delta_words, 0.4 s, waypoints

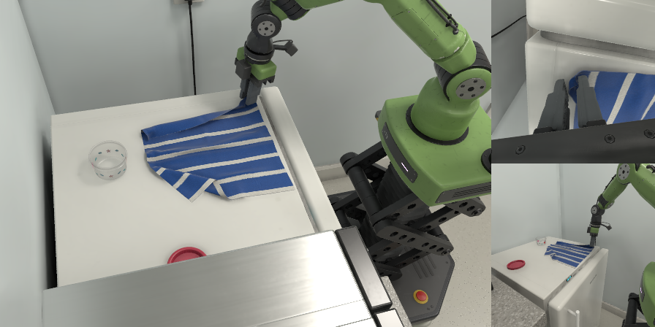R 63 851 906, -10 99 -3, 58 3 -81, 16. Camera 882, 5 78 63, 100 -7 0

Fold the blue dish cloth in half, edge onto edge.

R left 15 up 34 near 25 ccw 1 tipleft 2 open 6
